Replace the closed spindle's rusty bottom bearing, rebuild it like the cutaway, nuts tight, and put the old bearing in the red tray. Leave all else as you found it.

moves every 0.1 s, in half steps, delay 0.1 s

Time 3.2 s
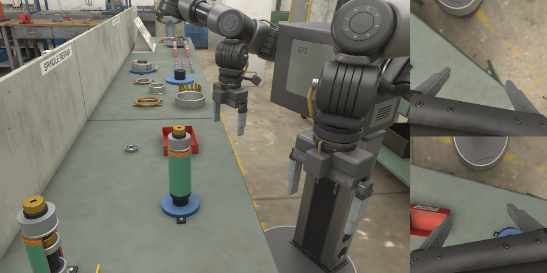C526 R518597465500600500555500417110e478510507 L550586356500600500555500417110e609501350

hold
R493492489500508500460e509482502 L488506511497504505474
R487480478500516500460e517462502 L478508528492510512500
R478466466500526500460e529442502 L462512550488518521500
R472458457500534500460e531446499 L452516560486522528500
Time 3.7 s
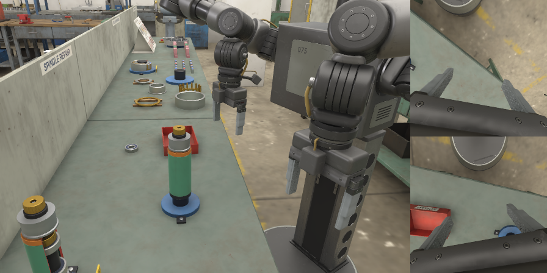C526 R517595463500600500551500414102e479506508 L548587358497600498553500415092e609501350

R466454450500538500463e526460496 L445520566484524530500
R466452448500540500500 L443520566485524532500
R466454448500540500500 L442520569487524532500
R466454450500540500500e531464485 L442518571489524533500
R466458448500538502500e534464480 L443518573491524533500
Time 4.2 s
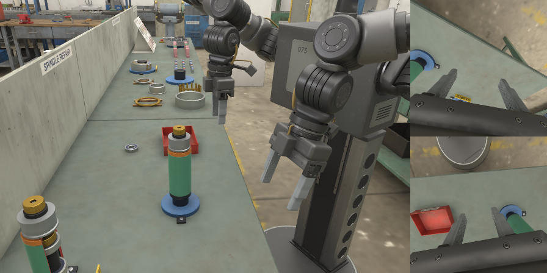C526 R508583450501600500518500402050e487495505 L533592376468594488533500406084e600504351

R465460446498538502500e531476474 L444518570491524535500
R467468446498538500500e523492468 L446518570493524534500
R463472445500540500500e531488464 L444516570495524534500
R460476443500540500500e537486457 L443516573495526534500
R462480441500538502500 L445516572496526536500
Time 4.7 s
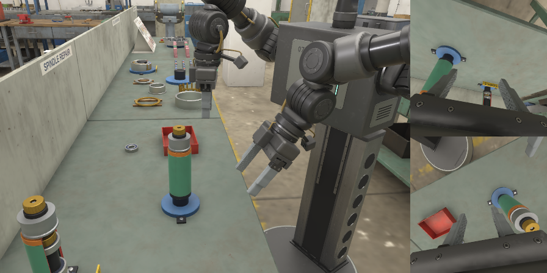C526 R500575438501600500487500401050e493491499 L521596392443581492515500401084e591510353

R462486439498538502500 L447516574498524535500
R461494437498538500500 L449516571500524535500e473590488
R457498438500538500500 L456514559500520529500
R460500439500536500500 L469508542501514522500
R468498448500532502500 L483504522501508512500
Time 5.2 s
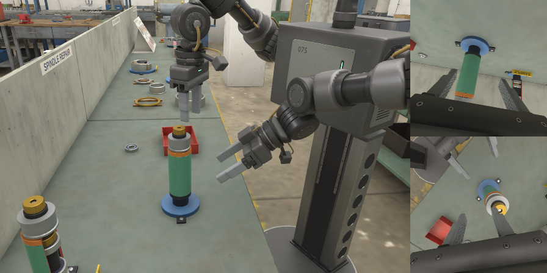C526 R489572421501600501453501412050e504496481 L507600411421561505494500400084e582531351

R479498462498532502500 L495500507501504506500
R487498480498558502500e519512475
R493500495500592500500e506504492 L500500502
R498500500500614500500e502498500
R498500500500620500500e498500500
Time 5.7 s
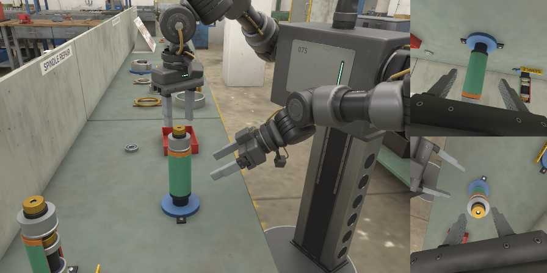C526 R485571415501600500414501448050e508499475 L506600413418557508491500400084e583535350

R500502500500620502500e498500502
R500500500500620502500e500500502
R500500500500618500500e500498502
R500498502500618500500e500500502
R500498502500620500500e500498500
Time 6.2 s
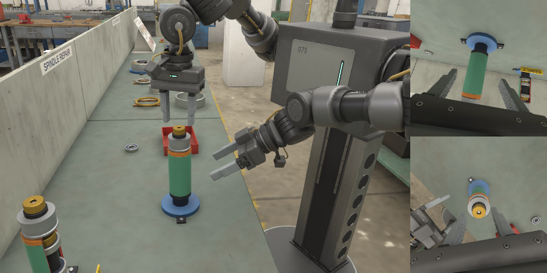C526 R485572415500600500412500547050e508499475 L506600413418557508491500400084e583535350

R500500500500620500500e500500500
R500500500500620500500e500500500
R500500500500620502500e500500500
R500500500500620502500e500498500
R500500500500620500500e500498500
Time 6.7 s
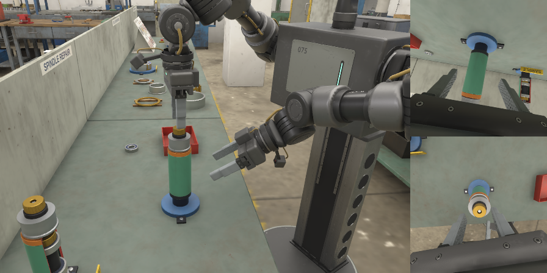C526 R485572415500600500485500599050e508499475 L506600413418557508491500400084e583535350

R500500502500618500500e500502500
R500500502500618500500e500504498
R500500500500620500500e500502498
R502500500500620500500e500500500
R502500500500620500500e500498500
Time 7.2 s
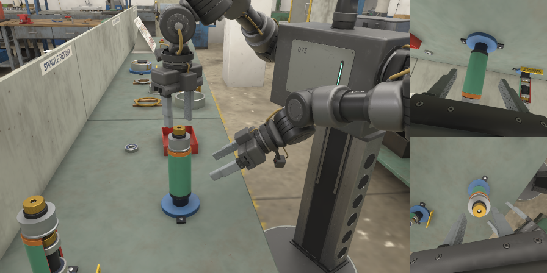C526 R484572415500600500583500556050e508499475 L505600413418557508491500400084e583535350

R500500500500620500500e500500500
R500498500500620500500e500500500
R500500502500620500500e500500500
R500500502500620500500e498500502
R500500500500620500500
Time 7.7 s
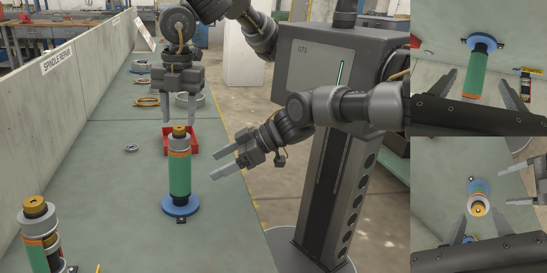C526 R485572415500600500594500467050e508499475 L505600413418557508491500400084e583535350

R500498500500620500500e497508497
R500500500500610500500
R500500500500572500500
R500500500500532500500
R500500502
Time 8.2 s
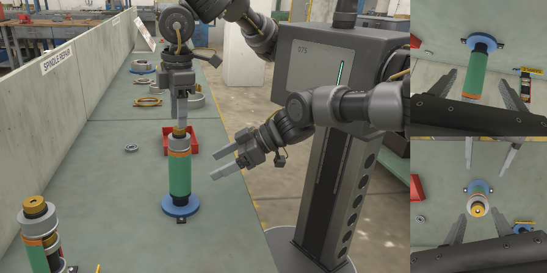C526 R485572415500600500531500405050e507501474 L506600413418557508491500400084e583535350

hold
hold
hold
R500512502500502500500
R500524502500504500500
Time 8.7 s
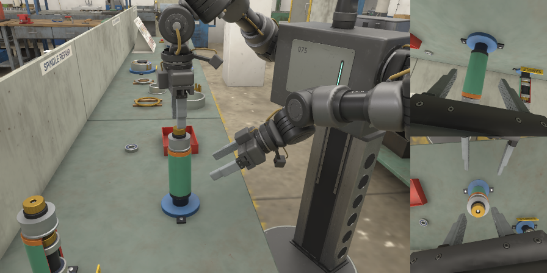C526 R485572415500600500527500404050e507502474 L506600413418557508491500400084e583535350

R500532502
R500528502
R500518502
hold
hold
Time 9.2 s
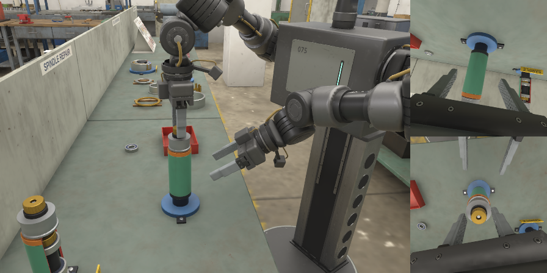C526 R485578415500600500526500403050e503505475 L505600413418557508491500400084e583535350

R500500500500500500460
R500500500500500500460
R500500500500500500460
R500500502500500500460
R500500502500500500470
hold
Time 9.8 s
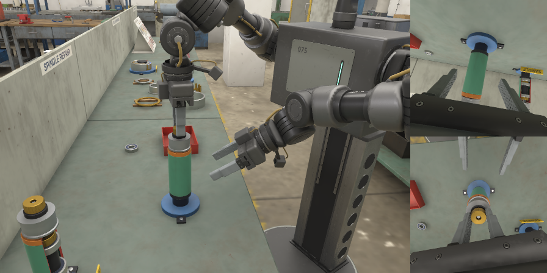C526 R485578415500600500526500403029e503505475 L505600413418557508491500400084e583535350

R500500500500492500500
R500500500500454500500
R500500500500412500500
R500500500500388500500
R500500500500382500500
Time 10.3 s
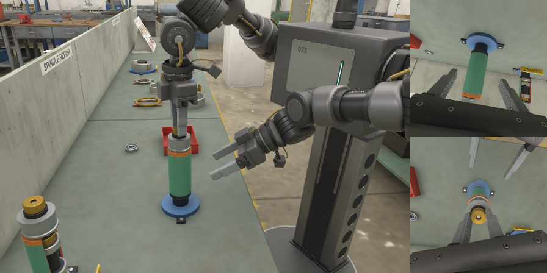C526 R485578415500600500552500415029e504503475 L506600413418557508491500400084e583535350

R500500500500380500500
R500500500500380500500e515472511
R500500502500382500500
R500500502500380500500e507486505
R500500502500382500500e498500502
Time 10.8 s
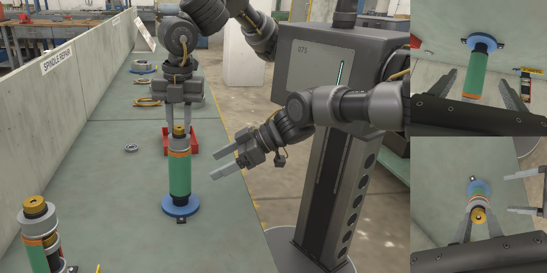C526 R485578415500600500600500500028e507497477 L506600413418557508491500400084e583535350

R500500502500382500500e496504501
R500500500500382500500
R500500500500382500500e500498500
R500500500500382500500e498502500
R500500500500382500500e496504501
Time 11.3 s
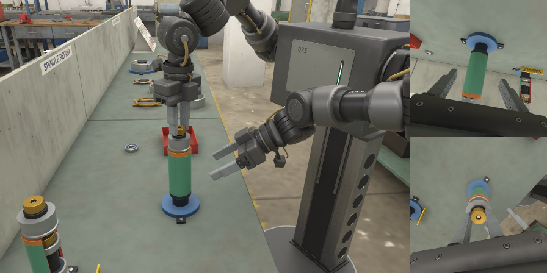C526 R485578415500600500552500585028e508497477 L506600413418557508491500400084e583535350

R500500500500380500500e500500502
R500500500500382500500e500498500
R500500500500380500500e500498500
R500500500500382500500e498502500
R500500500500380500500e500502500
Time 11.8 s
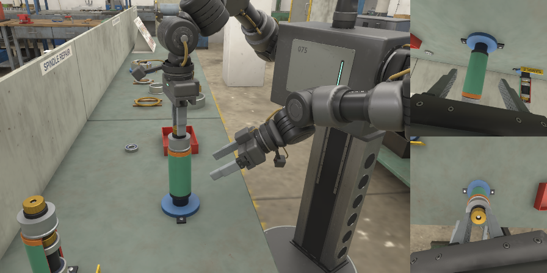C526 R485578415500600500445500584028e507497477 L506600413418557508491500400084e583535350

R500500500500382500500e500500500
R500500500500382500500e502498500
R500500500500380500500e500500500
R500500500500382500500e500502500
R500500500500382500500e502498500
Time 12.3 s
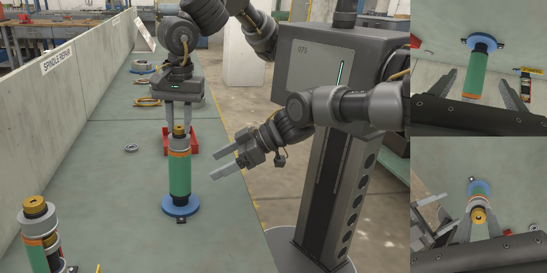C526 R485578415500600500400500507028e507497477 L506600413418557508491500400084e583535350

R500500500500380500500e502498502
R500500500500380500500e500500500
R500500500500382500500e500500500
R500500500500382500500
R500500500500380500500
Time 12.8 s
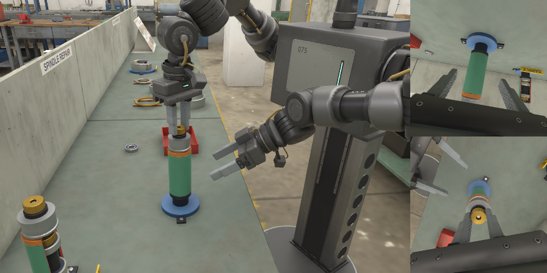C526 R485578415500600500441500419028e508496477 L506600413418557508491500400084e583535350

R500500500500380500500
R500500500500380500500
R500500500500390500500
R500500502500428500500
R500500502500468500500
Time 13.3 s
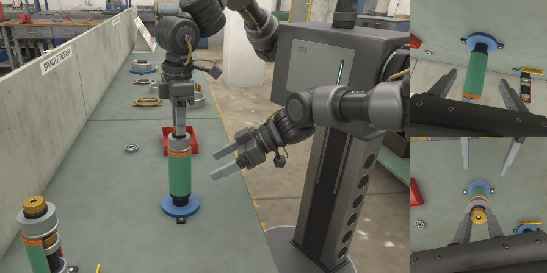C526 R485577415500600500538500407028e512492477 L506600413418557508491500400084e583535350

hold
hold
R500500502500502500514
hold
hold
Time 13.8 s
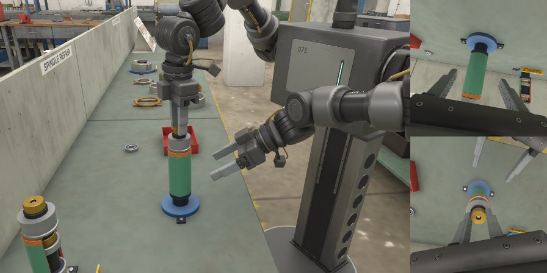C526 R485578415500600500550500413035e513491478 L506600413418557508491500400084e583535350

hold
R500500500500508500500
R500500498500546500500
R500500498500588500500
R500498500500612500500
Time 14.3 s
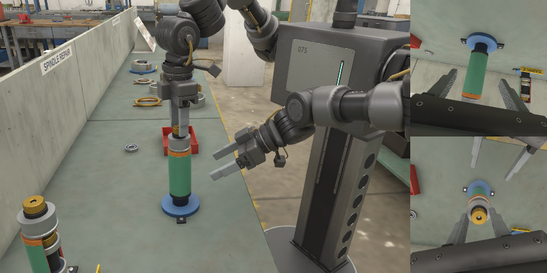C526 R485578415500600500540500408042e512491478 L506600413418557508491500400084e583535350

R500500500500616500500
R500500500500618500500e475528498
R500500500500620500500
R500500502500618500500
R500500500500618500500
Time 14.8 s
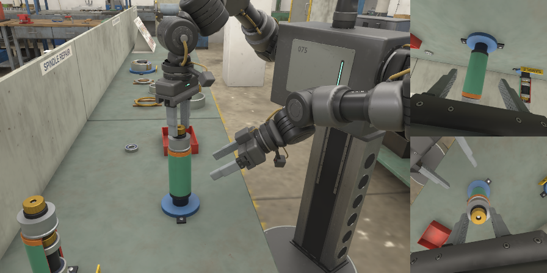C526 R485577415500600500445500417042e507497477 L506600413418557508491500400084e583535350

R500500500500618500500
R500500500500618500500
R500500502500618500500e497508495
R500500502500618500500e502496500
R500498500500618500500e508490498
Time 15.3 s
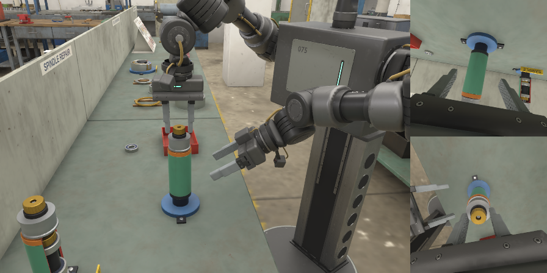C526 R484578415500600500401500514042e504502476 L505600413418557508491500400084e583535350

R502498500500618500500e503498497
R502500500500618500500e502500498
R500502500500620500500e500502498
R500500500500620500500e500500500
R500498502500618500500e500502498
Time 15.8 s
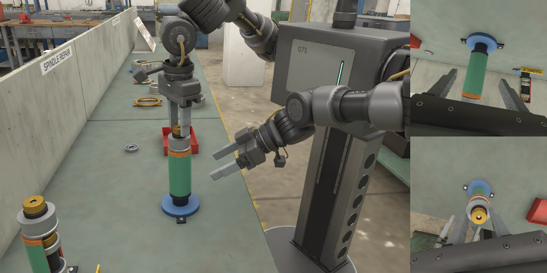C526 R485578415500600500460500592042e504502476 L505600413418557508491500400084e583535350

R500500502500618500500e500500500
R500500500500618500500e502500500
R500500500500618500500e502498500
R500500500500618500500e500500500
R500500502500620500500e500498500
